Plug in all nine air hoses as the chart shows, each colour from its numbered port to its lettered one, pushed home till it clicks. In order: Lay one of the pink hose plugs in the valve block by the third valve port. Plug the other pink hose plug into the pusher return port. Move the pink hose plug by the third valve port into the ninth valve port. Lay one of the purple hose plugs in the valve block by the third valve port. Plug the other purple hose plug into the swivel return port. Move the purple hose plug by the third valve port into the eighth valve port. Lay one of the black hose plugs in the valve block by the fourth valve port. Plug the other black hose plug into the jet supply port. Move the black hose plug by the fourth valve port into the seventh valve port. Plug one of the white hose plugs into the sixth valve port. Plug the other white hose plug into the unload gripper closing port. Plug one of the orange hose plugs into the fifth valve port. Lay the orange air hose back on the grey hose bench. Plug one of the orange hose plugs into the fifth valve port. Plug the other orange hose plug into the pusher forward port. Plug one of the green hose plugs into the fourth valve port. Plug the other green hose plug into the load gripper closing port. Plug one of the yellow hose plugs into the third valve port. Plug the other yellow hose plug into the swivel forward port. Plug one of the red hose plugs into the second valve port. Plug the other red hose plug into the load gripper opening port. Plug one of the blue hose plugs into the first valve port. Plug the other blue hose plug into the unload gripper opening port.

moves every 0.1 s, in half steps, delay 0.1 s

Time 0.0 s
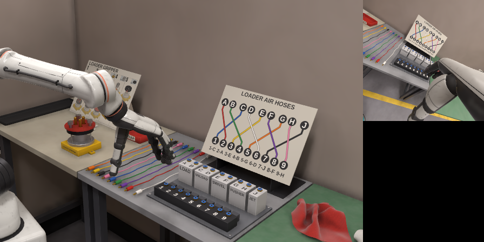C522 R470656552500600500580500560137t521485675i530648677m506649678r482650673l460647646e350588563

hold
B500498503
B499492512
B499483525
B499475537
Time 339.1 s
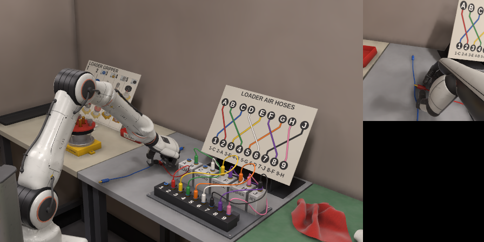C522 R483724685485593533591500542008t524546655i525588657m509561605r486557593l469555585e423605573

R500508498
R500506498
R500508498
R500498498
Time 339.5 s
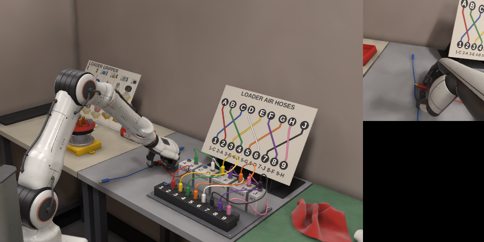C522 R483725685485593533591500542008t525546654i525587656m509561605r486557593l469555585e423605574

hold
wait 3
Ri499501500
Rt500505500i500495500
hold
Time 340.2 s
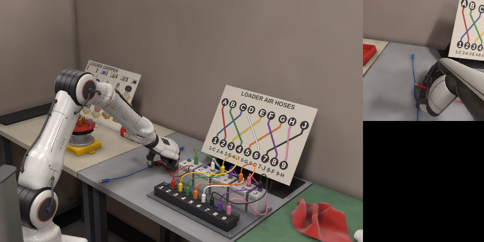C522 R483725685485593533591500542008t525546655i525588657m509561605r486557593l469555585e423605574

R498496498
Rt500503500i501495500
Ri501495500
Rt500499500i500499500
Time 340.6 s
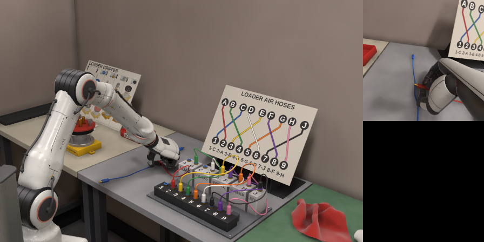C522 R483725685485593533591500542000t525551655i526582657m509561605r486557593l469555585e423605574

Rt501507496i501493495m500501498r500500499l501501498
Rt502517491i503484490m500500496r500500496l501501496
Rt503524486i505477485m500500495r500500496
Ri505478487m500500495r500500496l501501496
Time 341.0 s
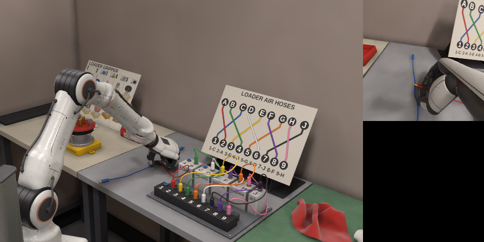C522 R483725685485593533591500542000t525552654i526579655m509562602r486557591l470556582e423605574

Rt503523488m500500495r500500496l501501496
Rt502519490i504482490m500500496r500500496
Rt501515493i503486493m500500496r500501496l500501497
Rt501511495i502490495m500500496r500501496l500501497
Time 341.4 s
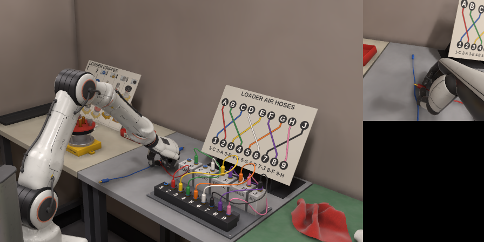C522 R483725685485593533591500542000t525552654i526579656m509562596r486557586l470557578e423605574

R500486498m500500496r500501496l500501497
R500462494m500500496r499501496l500501497
R502434490496500496500t501512494i502489494m500501497l500501497
R500414486490498492500t501513493i502488493m500502498r499502498
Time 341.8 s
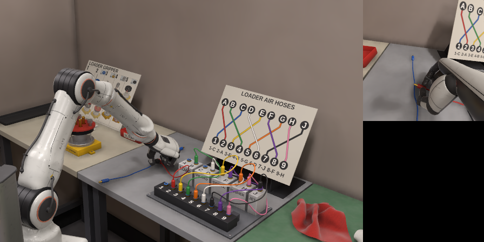C522 R483720684485593533591500542000t525552654i526579656m509562591r486558581l469559573e421602570

R498402488484494488500t502516492i503485492m500502498
R498392490476492484500t502518490i503483490m500501499r500502499
R498390488472492480500t502521488i504481488
R498392488470492478500t503523487i501478486
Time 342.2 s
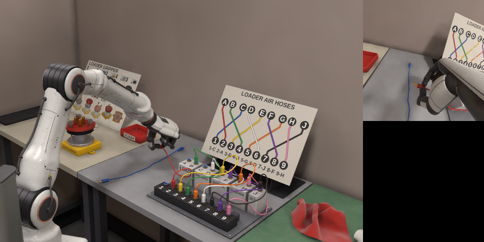C522 R484698681494598520589496546000t525552654i534578656m509564589r486560579l469559572e415598564

R504394484466492476500t505525486i497479486
R510400478464490474500t506524486
R518408470464490472500
R528412462462490472500
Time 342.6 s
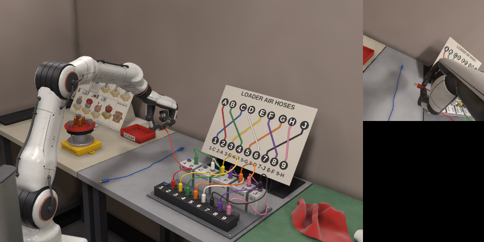C522 R486676676511599496585492553000t523553654i526579657m509564589r486561579l469559572e412597563

R533420456462490472500
R539428451460490471500
R545434445460490469500
R551440441460490471500
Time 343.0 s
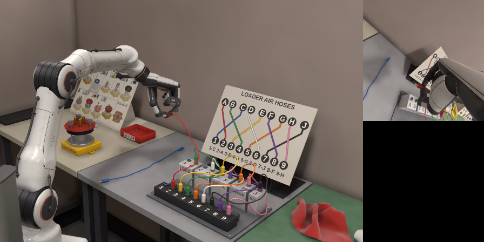C522 R495659665533590471579491561000t523553654i526579657m509564589r486561579l469559572e411597563

R557460437460490471500
R563494439462490470500
R557536451462490470500
R536580480464492472500
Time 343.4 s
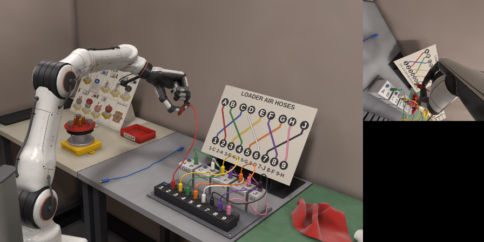C522 R508653651553570452572494569000t523553654i526579657m509564589r486561579l469559572e412596563

R520608500466492474500
R510618510470492476500
R506610508476492480500
R504596506482494486500
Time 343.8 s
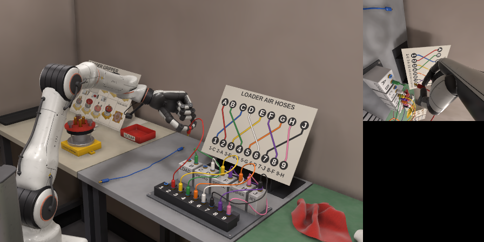C522 R513675651566547441567499574000t523553654i526579657m509564589r486561579l469559572e415603575

R502574502490496490500t507524485
R500558500
R500538498t507522487i504480487
R500516498t507525485i505478485
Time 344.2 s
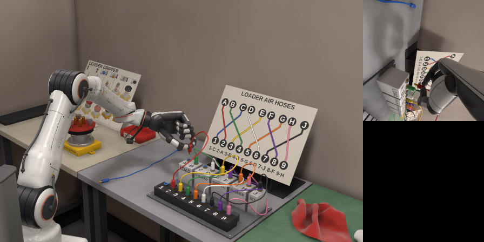C522 R514690651570538440566500576000t523553654i526579657m509564589r486561579l469559572e417608581

Rt506521488i504481488m500500499r499501499l500501500
Rt506517491i503485491m500501498r499502498l500501498
Rt505513493i502489494m500501497
Rt504511494i501491494m500500499l500500499
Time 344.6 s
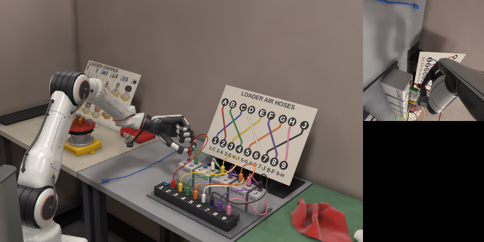C522 R514691651570539440565500576000t525553654i528579657m509565587r485562578l468560571e417608581

Ri500490494m500500501l500500501
Ri502491495r500500501
hold
hold
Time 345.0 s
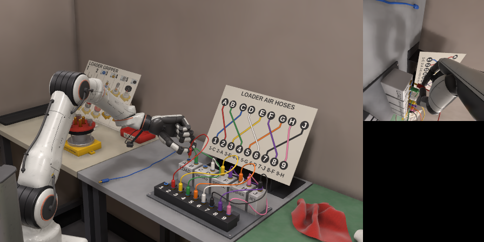C522 R514691651570539440565500576000t526552654i527579656m509565588r485562578l468560571e417608581

hold
hold
R500500496
R500504496i501490495m500499501l501499501
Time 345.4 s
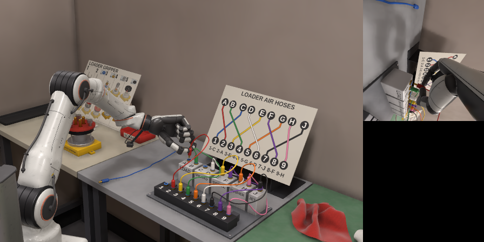C522 R514691651570539440565500576000t526552654i527579656m509565588r485562579l468560571e417608581

R500508498
R498510498
R498510498
R498506498
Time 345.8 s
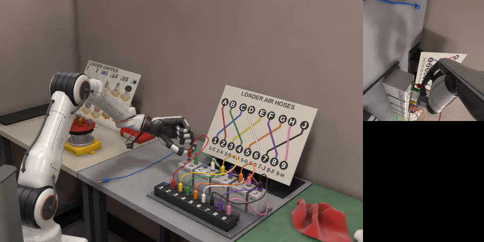C522 R514693651570539440565500576000t525552654i527579656m509564589r485562579l468559572e417609582

hold
Rt504514493i502488494
Rt504516491i502486492
Rt505519490i503483490
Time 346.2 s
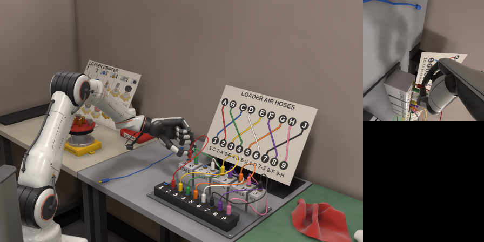C522 R514693651570539440565500576000t525552654i526579656m509564589r485562579l468559572e417609582

R498502498t505522487i504480488
R498504500498500502500t506525485i505478486
R498508500496500504500
R498512500
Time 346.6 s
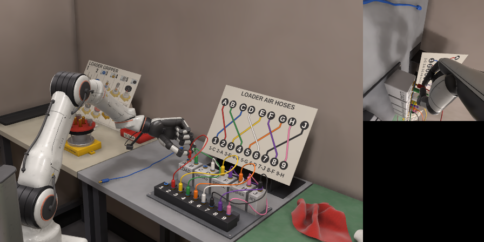C522 R514694651569539439565502576000t525553654i526579656m509564589r485562579l468559572e418609582

R496514498
R496514496
R498518494
R498522494
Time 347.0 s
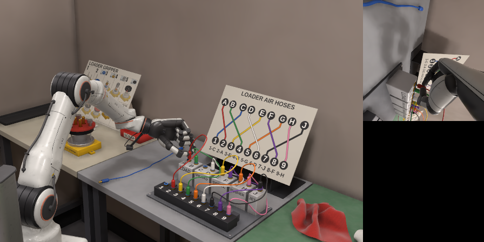C522 R514695652569539440565502576000t524553654i526579656m509564589r485562579l468559572e418610583

R498524494
R498526494t504523487i505477485
R498522492
R498522492
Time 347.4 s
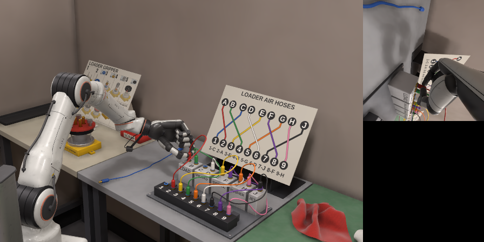C522 R513697652569539440565501576000t523553654i526580656m509564589r485562579l468559572e418610583

hold
R498520492
hold
R500516494t504515492i504484490
R500506496t501504498i501496498
R500498498t500499500i498500499
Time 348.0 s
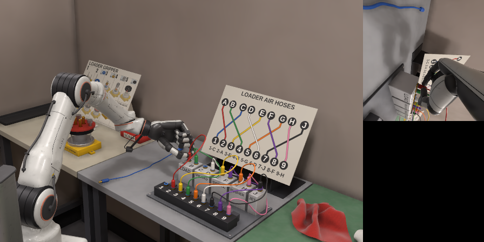C522 R514697652569539440565501576000t522553653i531581658m509564589r485562579l468559572e418611583

R498494500498500500500t501498501i495500499
R496486502t501497500i499502499
R482470508t500497500i499502500
R462456514500496506500t500495500i498506500m500499504r500499502l500499502
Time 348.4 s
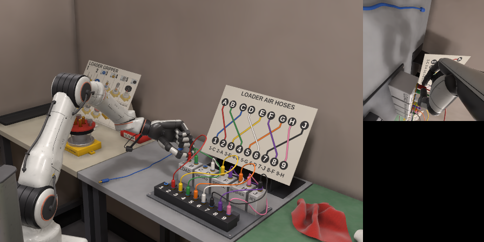C522 R513695652569539439565502576001t522551653i526582657m509564589r485562579l468559572e417610583

R436456513502490518500t501496501m500499508r501495505l502496504
R420464505504484530500t502497501m500499508r501495507l501499506
R414474493504480538500i500501500m500500509r500498508l502497506
R416486485505478542500m500500503l501499508
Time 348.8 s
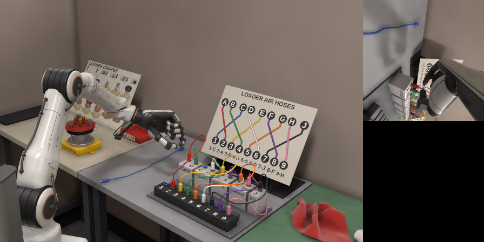C522 R498688655568550446557510582008t524546654i525588657m509562597r486557585l469557577e410600571

R424492485507478542500m500500503r500500503
R432492487507480542500m500500503r500500503l500500503
R438492487505480542500r500500503l500500502
R444494487505480540500m499500503r500500503
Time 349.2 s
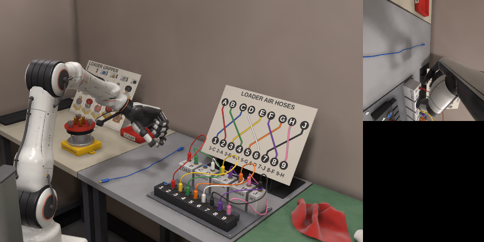C522 R481687653558570459537522590008t524546654i525588657m509562602r486557591l469555584e406593556

R446494487507482540500m499500503
R450494487506482538500
R450494489504482538500
R450496489504482538500m500500501
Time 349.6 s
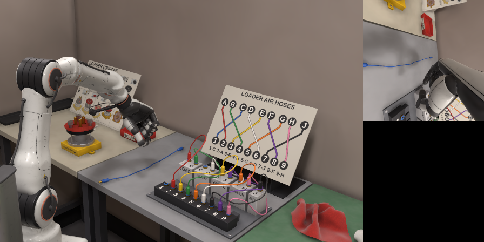C522 R468687651543585469516527595008t524546655i525588657m508562605r486557593l469555585e405590547

R452500491505482540500
R452502489505482540500
R450506489505480540500
R448512489505480540500
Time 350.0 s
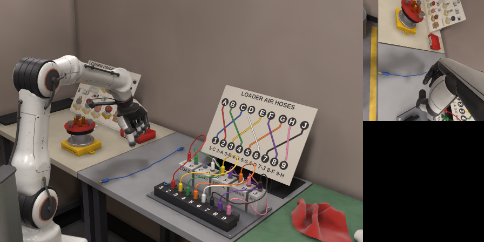C522 R456688650523595477494525597008t524546655i525588657m509562605r486557593l469555585e405590544

R446520489505480544500
R446528489505480544500
R450544491505478544500
R458558493503478542500
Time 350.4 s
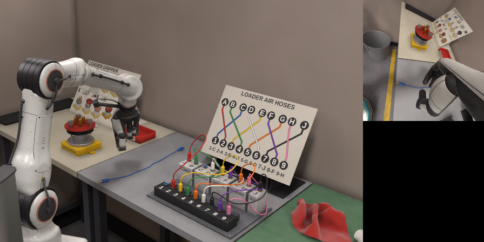C522 R442693648498598482471517594008t524546655i525588657m509562605r486557593l469555585e409591548

R468574492503480542500
R476580494504482538500
R484582494502486530500
R490576496502490522500
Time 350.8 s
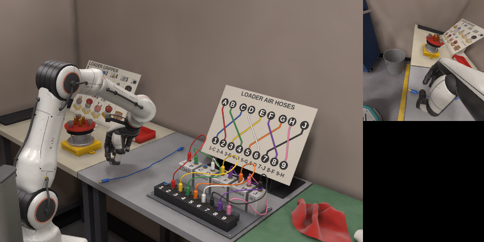C522 R434709647474595482454504589008t524546655i525588657m509562605r486557593l469555585e420598561

R494562496502496512500
R498544496500500504500
R498520496
R500506498
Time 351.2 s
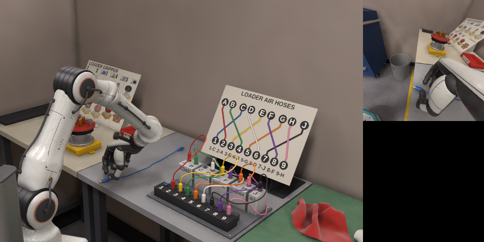C522 R433721647467592481451500587008t524546655i525588657m509562605r486557593l469555585e425602566

hold
R500498498
R498500496
R496502496
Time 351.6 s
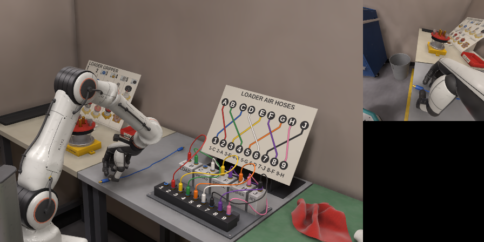C522 R433721647467593481451500587008t524546655i525588657m509562605r486557593l469555585e425602566

R494506496
R492506494
R492506494
R494506496502500498500
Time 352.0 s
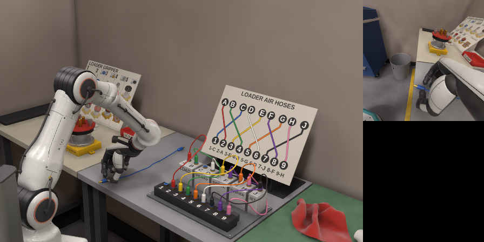C522 R431723646467593481451500587008t524546655i525588657m509562605r486557593l469555585e425602566

R498508498
R500508498
R500508498
R500506498
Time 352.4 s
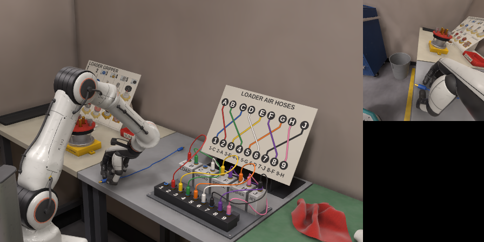C522 R431725646468593482451500587008t524546655i525588657m509562605r486557593l469555585e425602567

R498506498
R500508498
R500498498
hold
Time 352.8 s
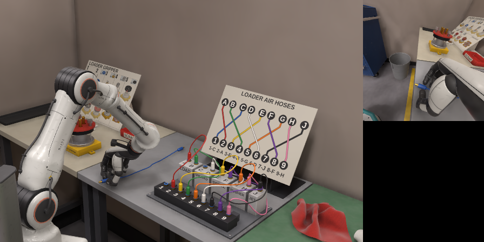C522 R431725646468593482451500587008t525546654i525588657m509562605r486557593l469555585e425602567

hold
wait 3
Rt500505500i500495500
hold
R500498498i500495500
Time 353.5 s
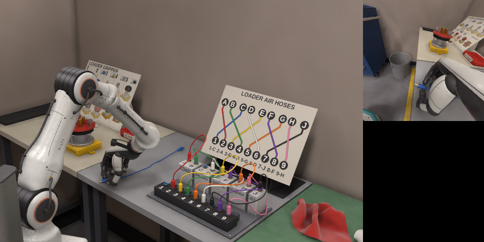C522 R431725646468593482451500587003t524549654i525585657m509562605r486557593l469555585e425602567

Rt500503500i501495500
Ri501495500
Rt500501499i500497498
Rt502511494i502488493m500500497r500500497l501501497
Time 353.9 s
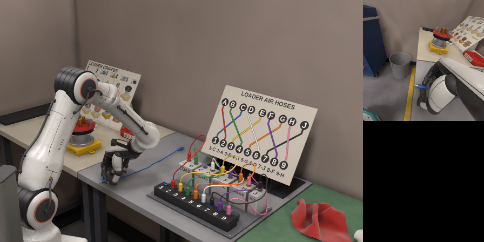C522 R431725646468593482451500587000t524551655i526582657m509562605r486557593l469555585e425602567

Rt503520488i504480487m500499495r500500496l501501496
R498498498t504524486i505478486r500500496
Rt503523488m500500495r500500496l501501496
R500496498t503524488i505478487m500500495r500500496
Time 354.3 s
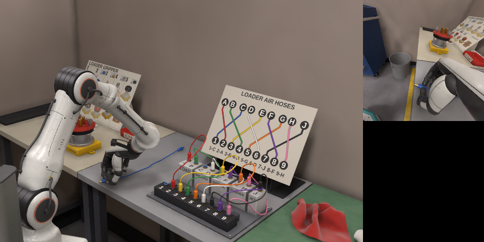C522 R431725646468593482451500587000t525553653i526579655m509561600r486557588l470556580e425602567

R500496498t502521489i504481489r500501496l501501497
R498484498t502516492i503484492m500500496r499501496l500501497
R496460496t501512494i502488494m500500496r499501496l500501497
R492434494500504492500t501510495i502490495m500500496r499501496l500501497
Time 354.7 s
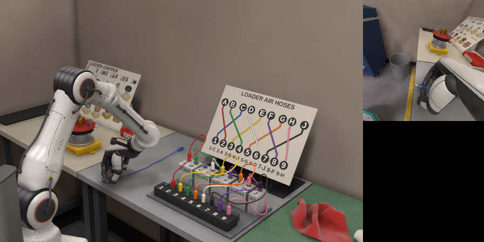C522 R431721646468593482451500587000t525553654i526579656m509561594r486558583l470558576e424600565

R484418490500510480500t501511494i502489494m500500496r500501496l500501497
R474412486498514472500t502514493i503486493m500501497r500502497l500501497
R468418480498518468500t502517491i503484491m500502498
R468428480498518466500t503519489i504482489m500502499r499502499
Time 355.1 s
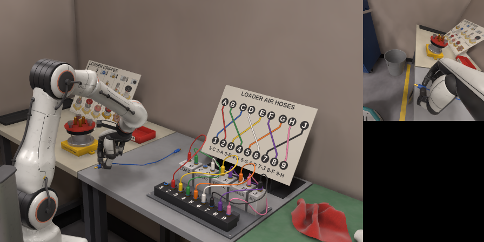C522 R427704644484597484462509592000t525553654i526579656m509562590r486560579l469559572e408591547

R470438478498516466500t503522488i505480488m500502499
R484446476498516468500t503524486i505477486
R508454476498516468500r500501500
R530462478498518464500
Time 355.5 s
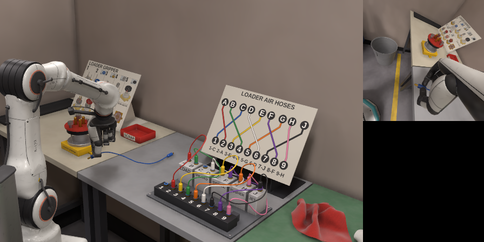C522 R425692639507598483478518596000t525553654i526579656m509564589r485561579l469559572e398588529

R544478481498518464500
R550490485498518464500
R550496489498518464500
R548500491496518464500
